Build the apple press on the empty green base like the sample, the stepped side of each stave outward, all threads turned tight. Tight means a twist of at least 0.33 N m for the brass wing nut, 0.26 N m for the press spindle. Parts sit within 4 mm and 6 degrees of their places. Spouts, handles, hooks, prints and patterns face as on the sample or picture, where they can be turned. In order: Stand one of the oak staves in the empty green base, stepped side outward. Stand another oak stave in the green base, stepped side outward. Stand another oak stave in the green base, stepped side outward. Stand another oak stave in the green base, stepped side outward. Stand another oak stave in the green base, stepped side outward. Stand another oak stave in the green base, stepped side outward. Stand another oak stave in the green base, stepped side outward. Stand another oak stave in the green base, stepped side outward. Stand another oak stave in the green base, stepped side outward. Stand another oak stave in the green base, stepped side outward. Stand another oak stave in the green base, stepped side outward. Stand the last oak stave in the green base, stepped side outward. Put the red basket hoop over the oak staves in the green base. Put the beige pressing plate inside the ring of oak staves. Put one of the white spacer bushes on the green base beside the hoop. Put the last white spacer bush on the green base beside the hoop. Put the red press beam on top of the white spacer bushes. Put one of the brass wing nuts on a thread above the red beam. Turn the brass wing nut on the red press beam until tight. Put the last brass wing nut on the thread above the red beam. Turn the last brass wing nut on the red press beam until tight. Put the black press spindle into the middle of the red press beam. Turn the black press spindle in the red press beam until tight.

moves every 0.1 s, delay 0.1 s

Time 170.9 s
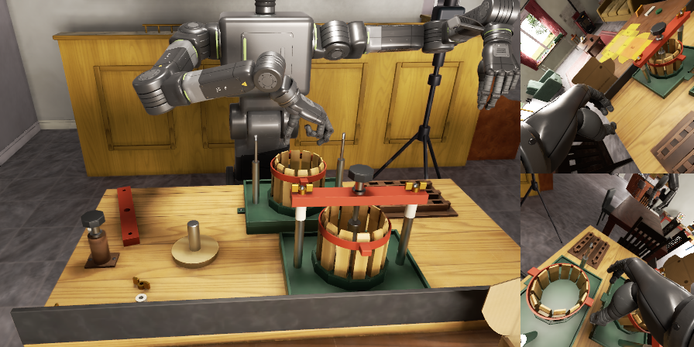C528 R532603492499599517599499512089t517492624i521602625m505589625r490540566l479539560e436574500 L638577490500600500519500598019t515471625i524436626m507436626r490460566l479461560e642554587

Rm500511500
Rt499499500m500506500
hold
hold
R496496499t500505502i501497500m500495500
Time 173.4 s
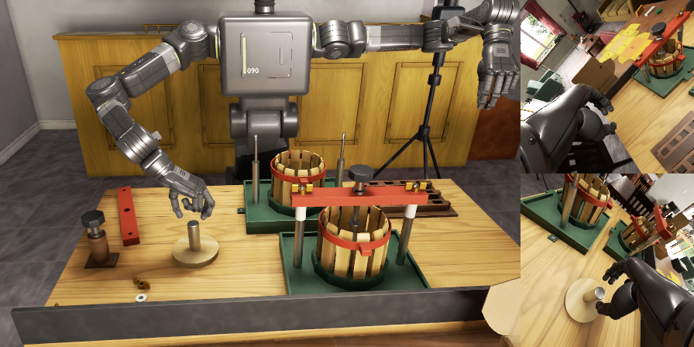C528 R459640461500600500600500504043t515518624i523576626m506576625r490540566l478539560e397585522 L638577490500600500519500598019t515471625i524436626m507436626r490460566l479461560e642554587

Rl501500500
hold
R499504500
R500513500
R500518500
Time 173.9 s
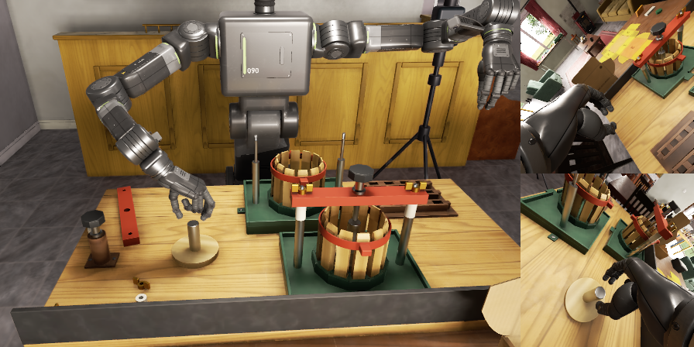C528 R459641461500600500600500504043t515518624i523576626m506576625r490540566l479539560e397586522 L638577491500600500519500598019t515471625i524436626m507436626r490460566l479461560e642554587

R500517500
R499512500t500505500i500495500m500495500
hold
Ri500495500m500495500
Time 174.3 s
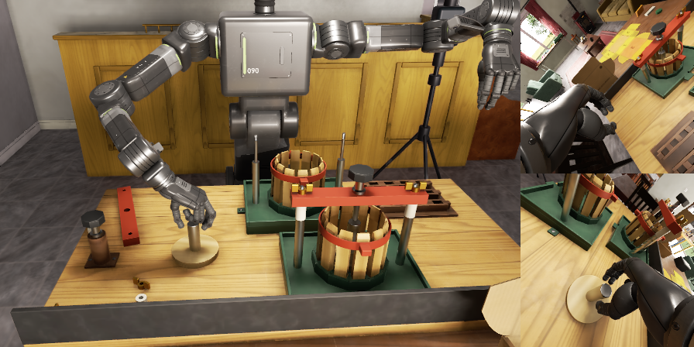C528 R460648461500600501600500504042t515518624i524575626m506575625r490540566l479539560e399589522 L638577490500600500519500598019t515471625i524436626m507436626r490460566l479461560e642554587

Rt500504500i500494500m500495500
Ri500495500m500495500
Rt500504500i500494500m500495500
Rt500504500i500494500m500495500
